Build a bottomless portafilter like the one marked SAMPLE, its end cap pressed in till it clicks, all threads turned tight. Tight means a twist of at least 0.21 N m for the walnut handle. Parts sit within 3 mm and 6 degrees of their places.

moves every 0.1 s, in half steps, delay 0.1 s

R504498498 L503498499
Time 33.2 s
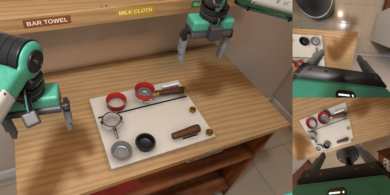C547 R545610390500600500597500525110e637569378 L448625332500600501403500476110e430593243

B503504503
B511514512
L498500499 B521526523
B528535530
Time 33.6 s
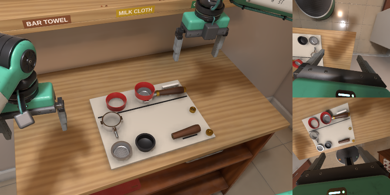C547 R530610391499600500596501529110e625569382 L436624329499600501404500471110e424592240

L490506500 B531538533
B528534530
B521525523
B511514513
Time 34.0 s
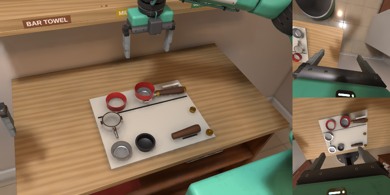C547 R502611393501600500593500537110e597569393 L413626324501600501407501464110e408593233

hold
hold
hold
hold
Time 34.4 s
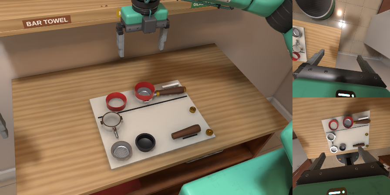C547 R503610392499600500593500537110e595569393 L414624323500600501407500463110e408593232

hold
hold
hold
R507498498 L506496500
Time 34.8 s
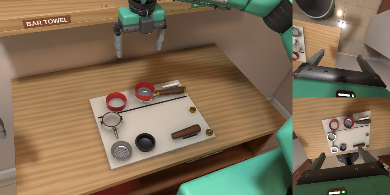C547 R502610393500600500593500537110e595569393 L413625323500600501407500463110e407593232

R513506501500502500500 L512502508
R524516506500504500500 L522506517e497490519
R544528511500508500500 L540512533
R564540515500512500500 L556520548
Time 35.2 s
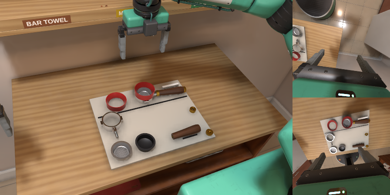C547 R507614394500600500594500534110e600571395 L418627327500600501407500463110e407590236

R582552520500516500500 L571524562e495466568
R590562522500518500500 L581528571e497460584
R588566523500518500500 L583534572e505454593
R585568520500518500460 L579534571500500500489e509456594
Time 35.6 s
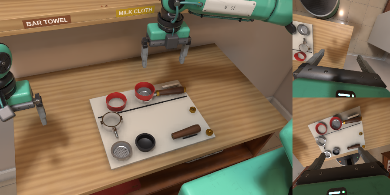C547 R527630400500600500598500520109e619577399 L436635345500600500407500463110e407580253

R583570519500518500460 L577536570e514462601
R583574519500518500460 L580538572e519468607
R579578520500518500466 L579540571e524476605
R575582519500518500500 L579542571e530484610
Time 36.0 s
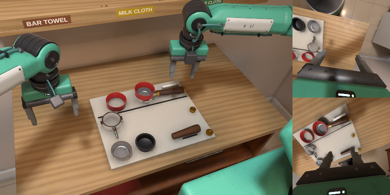C547 R543645403500600500600500507044e637586400 L452643359500600499407500463099e411573276

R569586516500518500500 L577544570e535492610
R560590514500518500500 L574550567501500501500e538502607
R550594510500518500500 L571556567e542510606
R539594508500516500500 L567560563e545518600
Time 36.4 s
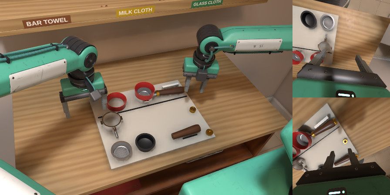C547 R557668407500600500600500492044e649596399 L471657376500600499407499464099e419573300

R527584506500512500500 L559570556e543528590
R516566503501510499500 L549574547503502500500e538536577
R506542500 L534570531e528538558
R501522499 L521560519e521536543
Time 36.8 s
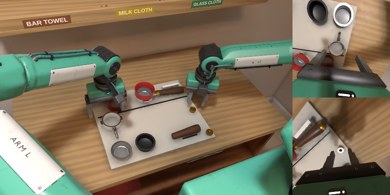C547 R560681408500600500599500486044e650603399 L480671385500600500407500464099e428580317

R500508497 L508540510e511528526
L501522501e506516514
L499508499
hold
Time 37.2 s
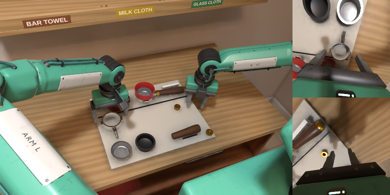C547 R560682408500600500599500486044e650604399 L481678386500600500407500464099e429583320

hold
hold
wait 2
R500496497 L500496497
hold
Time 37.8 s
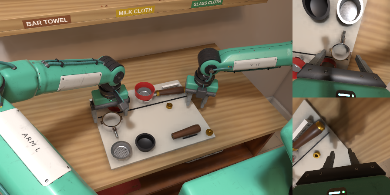C547 R560682408500600500599500486044e650604399 L481678386500600500407500464099e429583319

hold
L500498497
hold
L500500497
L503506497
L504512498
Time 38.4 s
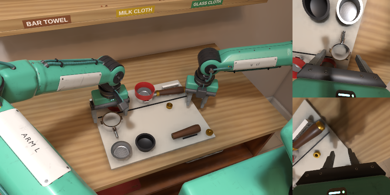C547 R560682408500600500599500486044e650603399 L481678386500600500407500464099e429583319

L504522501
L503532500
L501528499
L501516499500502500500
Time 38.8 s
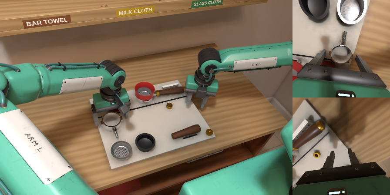C547 R560682408500600500599500486044e650603399 L482684386500600500407500464099e429587321

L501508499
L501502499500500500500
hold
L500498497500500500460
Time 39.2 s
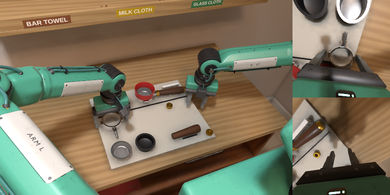C547 R560682408500600500599500486044e650603399 L482685386500600500406500465099e430587322

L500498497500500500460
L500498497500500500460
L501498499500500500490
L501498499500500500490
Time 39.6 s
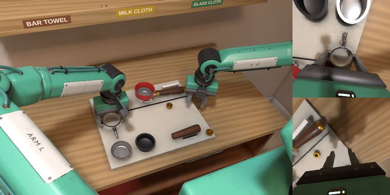C547 R560682408500600500599500486044e650603399 L482685386500600500406500465081e430587322

L500498497500500500490
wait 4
R490494499 L501488499
R477488498 L501478499501496499500
R457480499 L503466500505488491500e491490486
R439476502 L504460501509480481500e477490469
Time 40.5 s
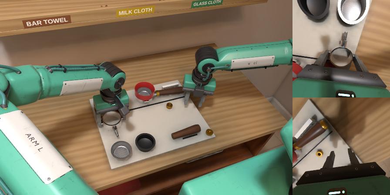C547 R555680408500600500599500486044e646603400 L483681386503600501408503461081e428586320

R425482505 L507462501514466470500
R422492505 L511468502516452461500
R436504502499500501500 L514474505516444452500
R458512502 L517476505514440445500
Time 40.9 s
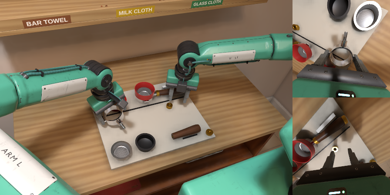C547 R539678409500600500599500486044e631603403 L484675388528594518431532435081e418589307

R477514501501500501500 L519476506511438443500e457540431
R493512499e486502501 L519474506510440441500e467536441
R501508499 L519476503505442440500
L519478503504442439500
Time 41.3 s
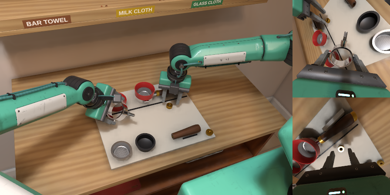C547 R536681410500600500599500486044e627604403 L488670389552574543487556418081e410597293

L517480505503446443500
L514480505502452448500e495498485
L516482503502460453500
L516484501504466457500
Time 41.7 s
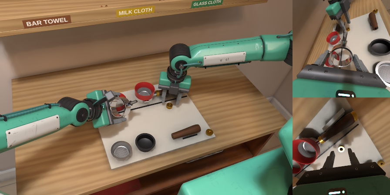C547 R536681410500600500599500486044e627604403 L491666390558550564540552424081e409594289

L511486499504470463500e517466529
L509488502504470463500e497522503
L511486502506464452500e481584480
L511482502510458439500e482612478
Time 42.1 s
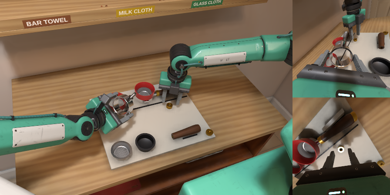C547 R536681410500600500599500486044e627604403 L493663391553529580572535440081e410597291

L508482500512460438500
L508484500513468444500
L508488500511478461500
L506492500507486474500
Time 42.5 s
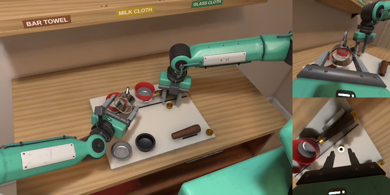C547 R536681410500600500599500486044e627604403 L494661391538504593592505462081e409615289

L504492498504494487500
hold
hold
L501498499
hold
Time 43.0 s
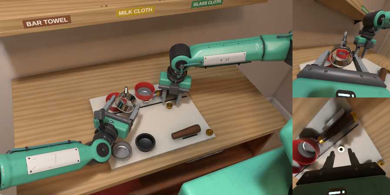C547 R536681410500600500599500486044e627604403 L494660391535500594594500465081e409617289

hold
hold
L504498498
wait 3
R501502499
R501510499
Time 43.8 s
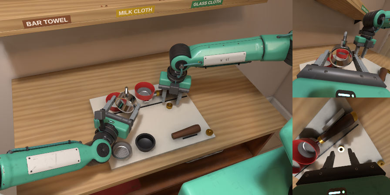C547 R536681410500600500599500486044e627604403 L494661391535500594594500465081e409617290

R501518499
R501524499
R501520499
R503512500
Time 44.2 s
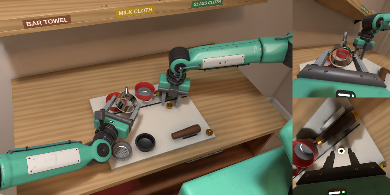C547 R536686410500600500599500486044e626607403 L494661391535500594594500465081e409617290

R503504500
hold
R501498499500500500460
R501498499500500500460
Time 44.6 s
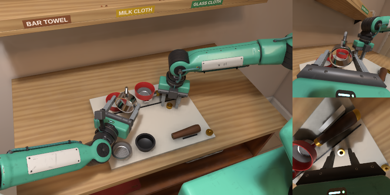C547 R536687410500600500599500486044e626607403 L494660391535500594594500465081e409617290

R503498497500500500461
hold
R501498499
hold
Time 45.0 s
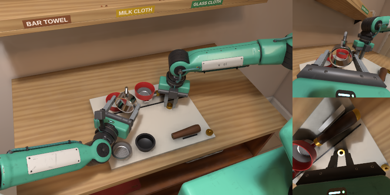C547 R536687410500600500599500486023e626607403 L494661391535500594594500465081e409617290

hold
R501488499
R500474497
R494452495
R488430492
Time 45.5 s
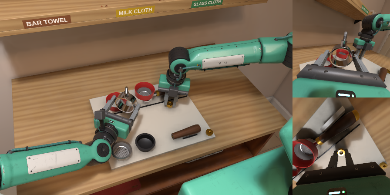C547 R535679409500600500599500486023e626604403 L494661391535500594594500465081e409617290

R480412487499500501500 L501496499
R468402482
R456404477
R446408473e446450494
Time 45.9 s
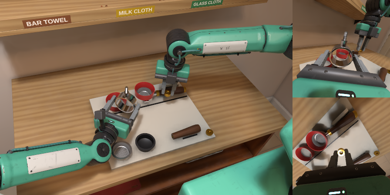C547 R528661406499600500599501486023e621595403 L494660391535500594594500465081e409617290

R439414469497502500500
R432418465
R426426463
R423432460
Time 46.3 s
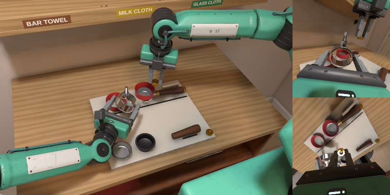C547 R510641398500600498599500485023e607586401 L494660392535500594594500465081e409617290

R423450460
R426466463
R439486469499500501500
R456504477
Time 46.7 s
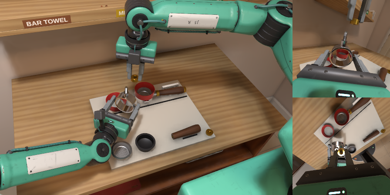C547 R496636391500600498599500485023e590582396 L494660391535500594594500465081e409617290

R477512487
R494510495
R501504499
R503500497
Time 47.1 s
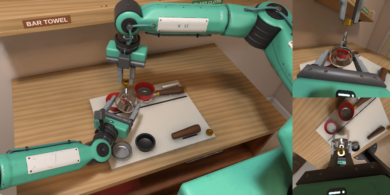C547 R493638389499600497599501485023e587584395 L494660391535500594594500465081e409617290

hold
hold
R503498500
hold
R506498500
